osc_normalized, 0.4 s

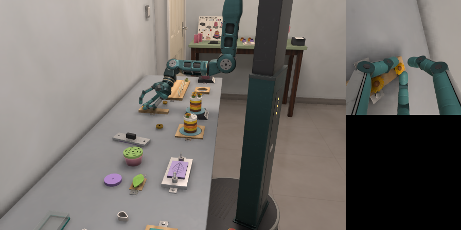R 417 221 38, 61 50 -61, 79 -47 40, 23, tips 0 -19 153, 16 9 152, -19 11 153. Base. Camera -411 1268 560, 49 -78 -40, -85 -53 -1

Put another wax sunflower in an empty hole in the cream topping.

[0.001, 0.000, 0.018, 0.000, 0.000, 0.000, 0.99, 0.000, 0.043, -0.011, -0.052, -0.029, -0.021, 0.050, -0.035, -0.023, 0.000, 0.000, 0.000]
